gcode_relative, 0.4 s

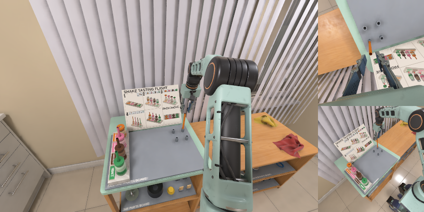R 646 -161 205, 17 0 -99, 1 100 0, 34. Base. Camera 6 120 699, 81 -14 -57, -17 -99 0

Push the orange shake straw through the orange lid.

G91 G1 X0.1 Y0.3 Z-52.0 A-0.1 B-0.4 C0.0 S21.5
